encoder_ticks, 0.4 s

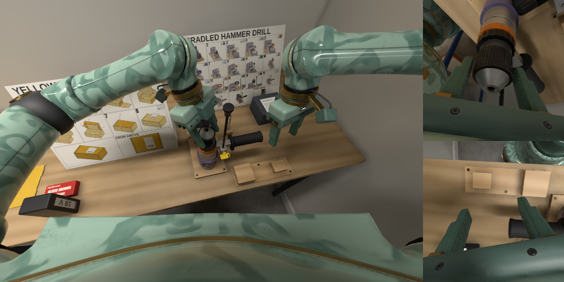R joints 105 46 -106 121 135 -107 79, 346 -206 191, -21 -11 -97, -47 88 0, 65. L joints 72 23 -70 111 126 -111 -6, 347 6 195, -23 -30 -92, 81 -59 -1, 56. Torso joints 393. Base. Camera 116 -1 554, 51 -1 -86, -1 -100 0
3240,2573,843,3429,3589,827,2949,65,2872,2313,1256,3314,3482,786,1984,56,393,0,0,2048

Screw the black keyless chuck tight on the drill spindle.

3240,2573,843,3429,3589,827,2949,65,2872,2346,1246,3375,3395,859,2154,56,393,0,0,2048
